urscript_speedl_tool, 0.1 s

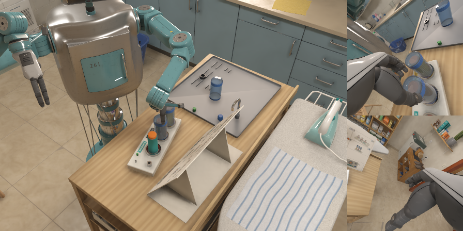R -430 700 792, 0 100 0, 43 0 -90, 96, tips 15 -12 123, 21 106 124, 4 106 125. L -59 979 952, 1 100 -1, 15 -1 -99, 63, tips 21 -8 125, 24 -86 125, 6 -85 125. Base. Camera 1142, 0 72 70, 100 0 0

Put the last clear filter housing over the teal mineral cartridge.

speedl(in_tool([0.000, 0.000, 0.000, 0.00, 0.00, 0.00]), a=5) # right
rq_move(0) # right
set_thumb([0.000, 0.000, 0.000]) # right
set_index([0.000, 0.000, 0.000]) # right
set_middle([0.000, 0.000, 0.000]) # right
speedl(in_tool([0.164, -0.099, -0.040, -0.01, 0.04, -1.01]), a=5) # left
rq_move(77) # left
set_thumb([-0.010, -0.006, 0.001]) # left
set_index([0.000, 0.000, 0.000]) # left
set_middle([0.010, 0.003, 0.000]) # left
set_base([0.000, 0.000, 0.00])
